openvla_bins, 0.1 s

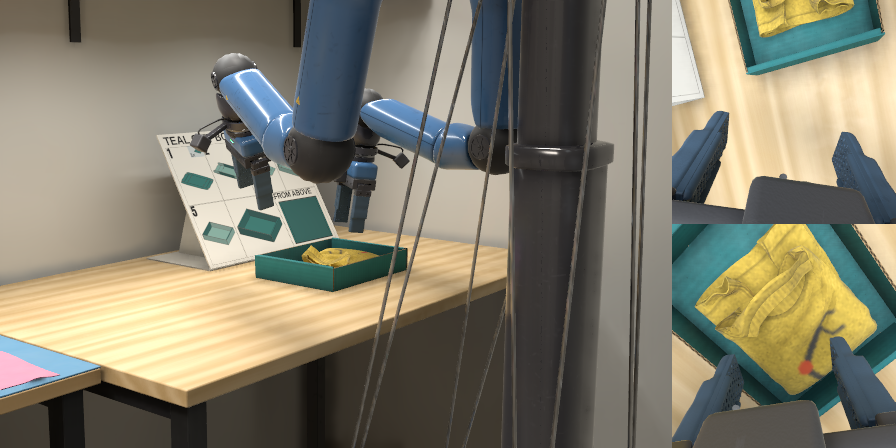R 25 -6 1880, -14 97 22, -36 -25 90, 71. L -145 -60 1721, 11 84 53, 44 44 -78, 84. Base. Camera 414, 0 -99 -17

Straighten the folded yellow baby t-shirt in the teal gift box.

128 128 130 128 117 125 201 127 127 123 126 120 123 237 128 128 128
